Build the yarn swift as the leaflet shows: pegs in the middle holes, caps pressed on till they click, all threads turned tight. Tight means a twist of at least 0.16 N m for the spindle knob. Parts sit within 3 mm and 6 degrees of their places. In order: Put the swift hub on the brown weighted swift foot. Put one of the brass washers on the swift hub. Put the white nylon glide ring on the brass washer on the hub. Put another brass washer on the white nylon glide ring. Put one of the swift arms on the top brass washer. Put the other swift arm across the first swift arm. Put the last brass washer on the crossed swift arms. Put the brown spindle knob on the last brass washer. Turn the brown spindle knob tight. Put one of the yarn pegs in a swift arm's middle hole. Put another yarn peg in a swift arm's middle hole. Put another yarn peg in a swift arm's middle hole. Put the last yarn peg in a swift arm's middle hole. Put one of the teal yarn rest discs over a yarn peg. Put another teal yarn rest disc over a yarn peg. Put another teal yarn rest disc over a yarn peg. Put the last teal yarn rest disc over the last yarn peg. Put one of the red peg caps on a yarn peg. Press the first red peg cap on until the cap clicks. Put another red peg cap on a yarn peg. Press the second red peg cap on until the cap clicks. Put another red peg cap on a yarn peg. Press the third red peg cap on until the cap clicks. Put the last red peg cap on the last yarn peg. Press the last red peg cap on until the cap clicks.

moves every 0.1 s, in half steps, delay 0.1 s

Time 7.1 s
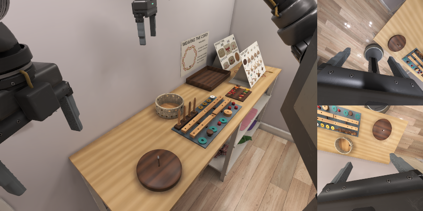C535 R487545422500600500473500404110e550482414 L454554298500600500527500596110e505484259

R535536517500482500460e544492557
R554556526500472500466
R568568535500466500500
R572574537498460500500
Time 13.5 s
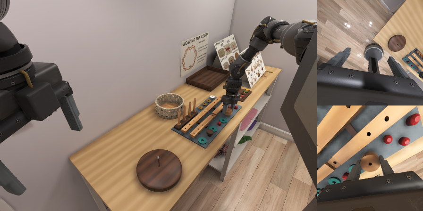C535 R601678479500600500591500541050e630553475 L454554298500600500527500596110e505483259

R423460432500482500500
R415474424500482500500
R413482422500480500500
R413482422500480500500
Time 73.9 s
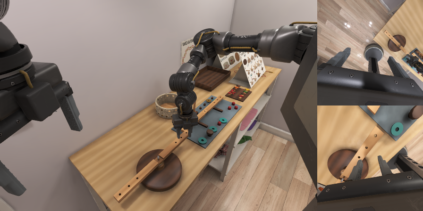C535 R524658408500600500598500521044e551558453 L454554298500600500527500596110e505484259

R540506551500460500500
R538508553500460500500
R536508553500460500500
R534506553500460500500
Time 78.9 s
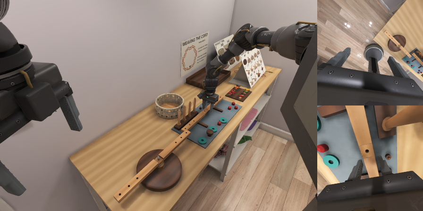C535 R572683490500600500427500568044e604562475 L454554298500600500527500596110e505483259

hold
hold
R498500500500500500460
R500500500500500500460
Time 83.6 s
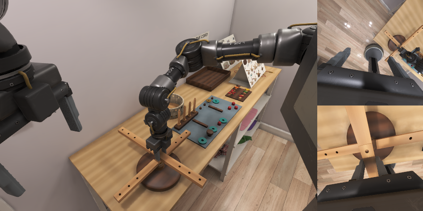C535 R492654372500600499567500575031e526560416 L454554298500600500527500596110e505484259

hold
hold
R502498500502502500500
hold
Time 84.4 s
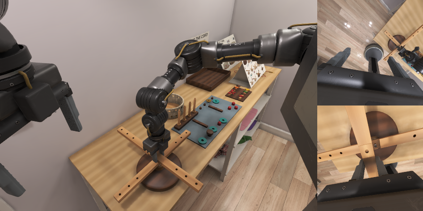C535 R491654372500600500568500573031e525561415 L454554298500600500527500596110e505484259

R527532520
R525528518500502500500
R515522509
R506516502
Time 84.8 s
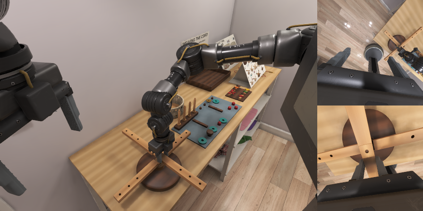C535 R496660375500600500568500573031e528565419 L454554298500600500527500596110e505484259

R500512498
R500510498
R500510500
R500510500
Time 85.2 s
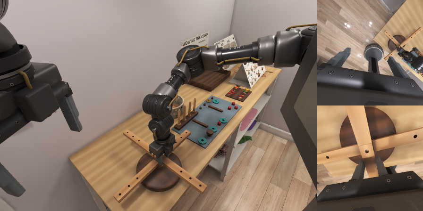C535 R496663375500600500568500573031e528567418 L454554298500600500527500596110e505484259

R500510500
R502512500
R502514500
R502514500
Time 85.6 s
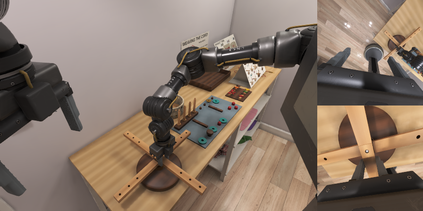C535 R496666375500600500568500573031e528568418 L454554298500600500527500596110e505484259

hold
hold
R500500500
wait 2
R498498500
hold
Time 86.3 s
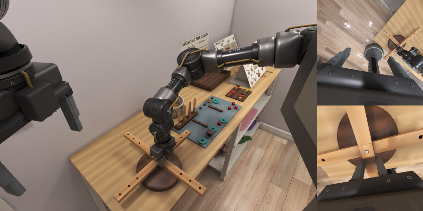C535 R496667375500600500568500573031e528569417 L454554298500600500527500596110e505484259

hold
R498498500
hold
hold
R500500500
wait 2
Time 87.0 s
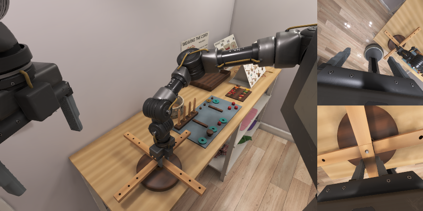C535 R496667375500600500568500573031e528569417 L454554298500600500527500596110e505484259

hold
hold
R500500500
hold
hold
R500500500
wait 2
R500504500
R500508500
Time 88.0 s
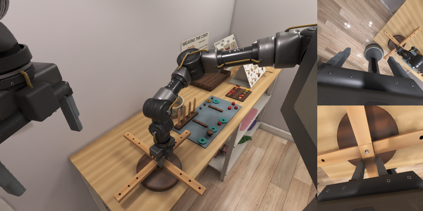C535 R496667375500600500568500573031e528569417 L454554298500600500527500596110e505484259

R500512500
R500514500
hold
R498506500
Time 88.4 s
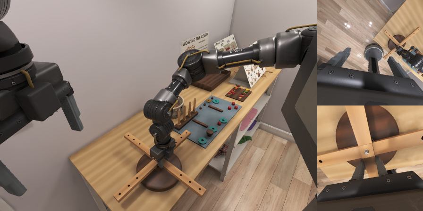C535 R496670375500600500568500573031e528571417 L454554298500600500527500596110e505484259

hold
hold
R500498500500500500517
hold
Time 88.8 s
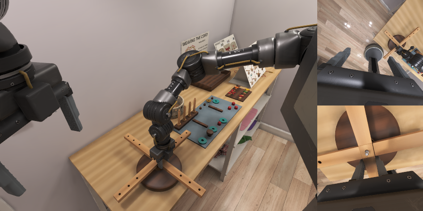C535 R496670375500600500568500573031e528571417 L454554298500600500527500596110e505484259

R500500500
hold
R502496500
R502478500
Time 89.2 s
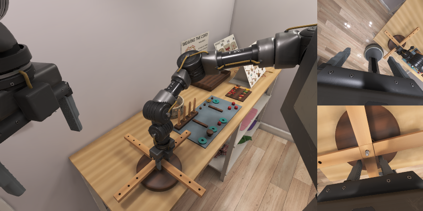C535 R496669375501600500568500573048e528571417 L454554298500600500527500596110e505484259

R502456502
R513442519
R527442540
R543464565
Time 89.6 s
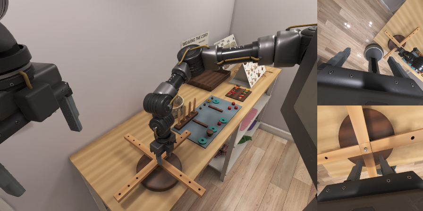C535 R498659379500600500568500573048e530564423 L454554298500600500527500596110e505484259

R556488584500502500500e548484586
R563504595e558490588
R563504597
R563502597
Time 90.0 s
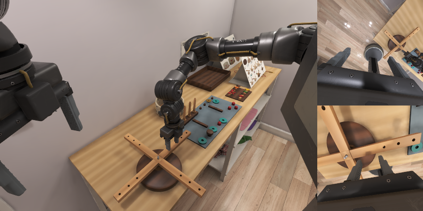C535 R510658397500600500569500572048e541562441 L454554298500600500527500596110e504483259

R563502595500502500500
R563504593
R565504595
R563502595500502498500
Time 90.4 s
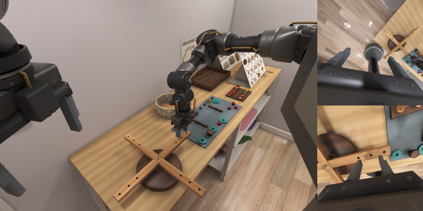C535 R523659417500600500570500572048e558561457 L454554298500600500527500596110e504483259

R563502593e586486556
R563504593e590484553
R563504595500502500500e593484547
R561502595e593482541
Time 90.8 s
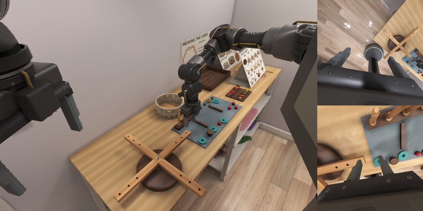C535 R536659436500600500571500571048e576558468 L454554298500600500527500596110e505484259

R561502595
R563502595
R563502593500502500500
R563502595
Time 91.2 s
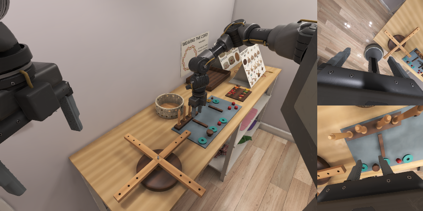C535 R548660456500600500571500570048e595555474 L454554298500600500527500596110e504484259

R561502595500502500500
R563502593
R563502593
R561502593502502500500
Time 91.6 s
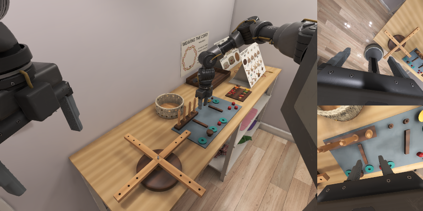C535 R561660475500600499572500570048e610553476 L454554298500600500527500596110e504484259

R561502593
R561502595500502500500
R561504595500502500500
R559508597
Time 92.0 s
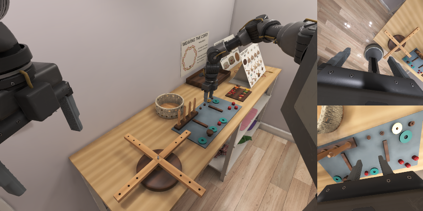C535 R574661495500600499573500569048e618553476 L454554298500600500527500596110e504484259

R551514596
R535526595e462516499
R518536589502502500500
R505536573
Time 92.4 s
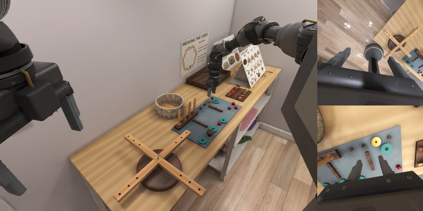C535 R582666514500600500573501568048e611556476 L455554298500600500527500596110e505483259

R499530548
R496518524
hold
hold
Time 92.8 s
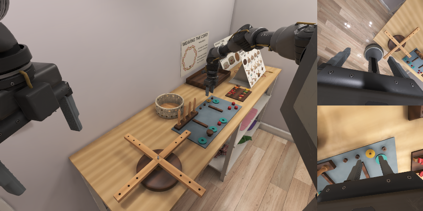C535 R581670521500600500573500568048e604562475 L454554298500600500527500596110e504484259

hold
hold
R498500500
hold
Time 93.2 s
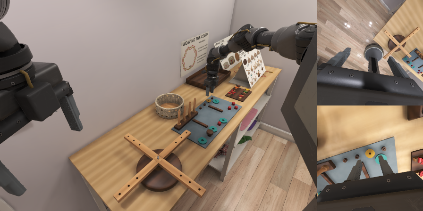C535 R581670521500600500573500568048e604562475 L454554298500600500527500596110e505484259

R500510500500502500500
R500530500500506500500
R500550500500508500500
R498558500500506500500
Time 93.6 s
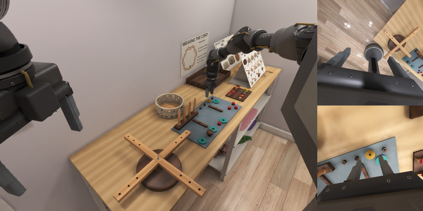C535 R581676521500600500576500565048e601567473 L455554298500600500527500596110e505484259

R498550500
R500536498
R502518498
R502508498
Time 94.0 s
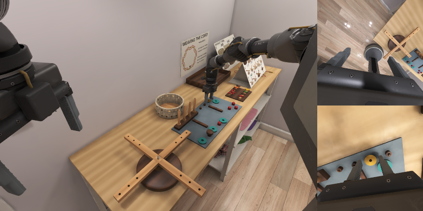C535 R581684521500600500576500564048e598575470 L454554298500600500527500596110e504484259

hold
R500500500
hold
hold
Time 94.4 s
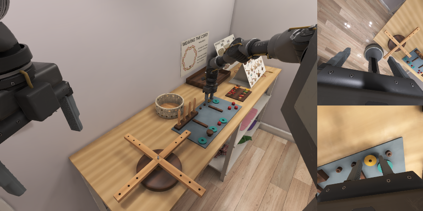C535 R581684521500600500576500564048e597576470 L454554298500600500527500596110e505484259

hold
R500498500500500500460
R500498500500500500460
R500500500500500500460
R500500500500500500460
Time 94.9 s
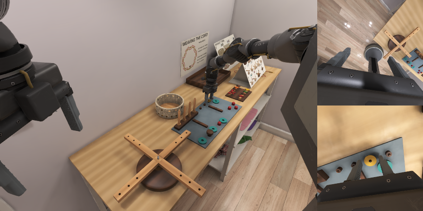C535 R581684521500600500576500564037e597576470 L454554298500600500527500596110e505484259

R500500500500500500490
R500500500500500500490
R500500498500500500490
hold
hold
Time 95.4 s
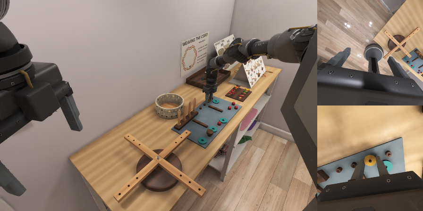C535 R581684521500600500576500564034e597575470 L454554298500600500527500596110e505484259

R500500500
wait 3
R500480500
R498460496
R488444475500498500500
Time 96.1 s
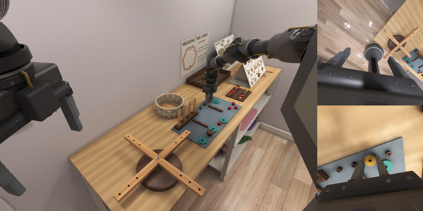C535 R581682521500600500576500564034e600571472 L454554298500600500527500596110e505484259

R476442446500496500500
R464452419498492500500
R455470402498488500500
R449484394498488500500
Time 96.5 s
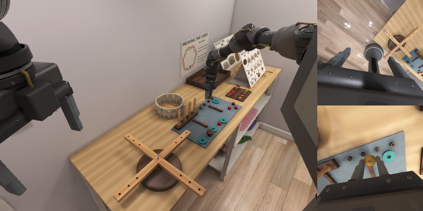C535 R576671509500600500574500568034e609559475 L455554298500600500527500596110e505484259

R449488394498488500500
R451488394498488500500e494488502
R449486394500488500500e482490501
R449486394500488500500e470494500
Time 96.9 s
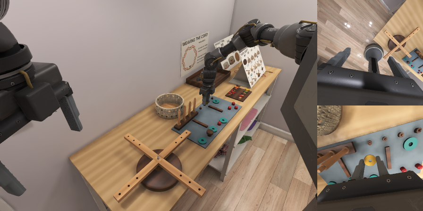C535 R566669487500600500568500574034e608556476 L454554298500600500527500596110e505483259

R450486392498488500500e464502497
R449488394498488500500e454508495
R449488396498488500500e444508492
R447488398500488500500
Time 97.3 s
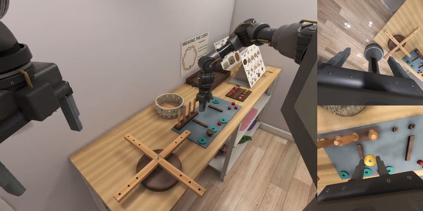C535 R556666465500600500561500579034e600557475 L454554298500600500527500596110e504483259

R445486398500488500500
R445486398500488500500
R443486398500488500500
R441486399500488500500e408506469
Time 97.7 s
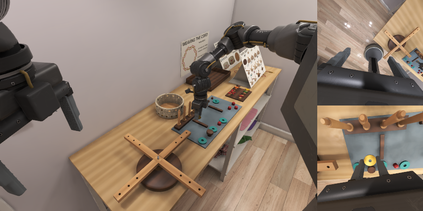C535 R545663444500600500554500584034e584559471 L454554298500600500527500596110e504483259

R439488401498488500500e403504461
R443488408498490498476
R462492441500494500500
R487498479500498500500
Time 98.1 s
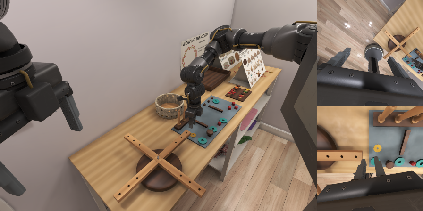C535 R533661425500600500547500588020e567560463 L454554298500600500527500596110e505483259

hold
R504500502
hold
hold
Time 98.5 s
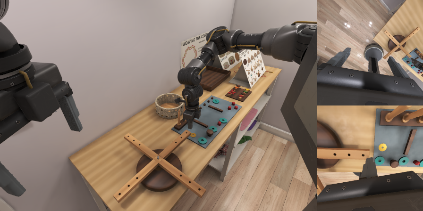C535 R532661424500600500547500588000e567560463 L455554298500600500527500596110e504483259

hold
R500500498500500500540
R500500500500500500540
R502500500500500500540
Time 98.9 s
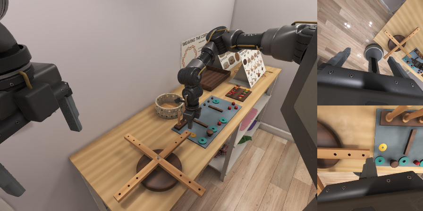C535 R532661424500600500547500588007e567560463 L454554298500600500527500596110e504483259

R502500500500500500533
R500500500
hold
hold
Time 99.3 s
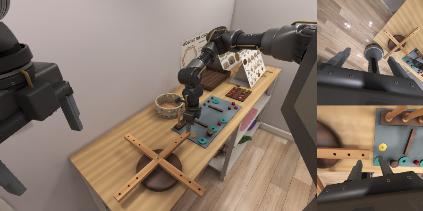C535 R532661424500600500547500588047e567560463 L454554298500600500527500596110e504483259

hold
hold
R512502499500494500500
R526508496500486500500
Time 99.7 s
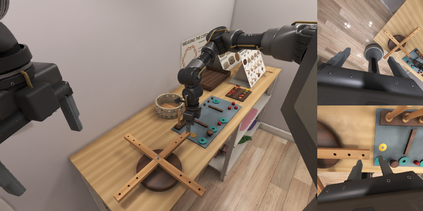C535 R533661424500600500546500589047e567560463 L454554298500600500527500596110e504483259

R543514491500476500500
R553518490500470500500
R559520488500468500500
R557520492500466500500
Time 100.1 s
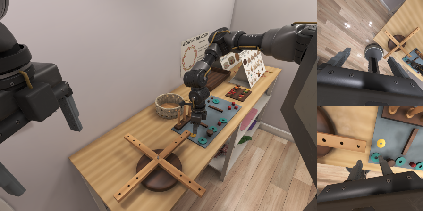C535 R543664422500600500528500596047e572563465 L454554298500600500527500596110e504483259

R540520503500464500500
R519522517500464500500
R490522533500466500500
R473522546500466500500
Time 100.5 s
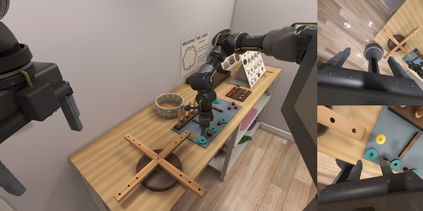C535 R547669425500600500503500600047e576565467 L454554298500600500527500596110e504483259

R464520552500466500500
R466518548500468500500
R473514536500476500500e494494500
R482508525500484500500e492496497
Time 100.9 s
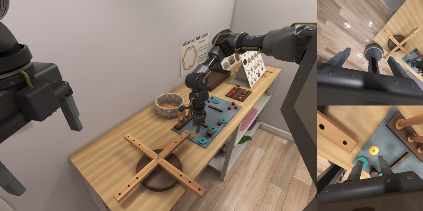C535 R541673434500600500481500598047e576565467 L454554298500600500527500596110e504484259

R491504513500492500500e498496500
Re500500500
hold
hold
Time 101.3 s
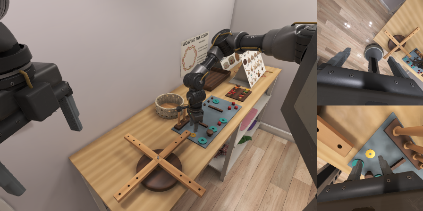C535 R539673436501600500478500597047e575564467 L454554298500600500527500596110e504484259

R500498500
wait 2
R500512500500506500500
R500524500500510500500
R502538500500514500500
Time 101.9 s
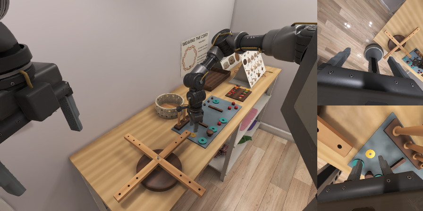C535 R539675436500600500481500598047e575566466 L454554298500600500527500596110e504484259

R502544500500514502500
R500544500500510502500
R500538500
R500528498
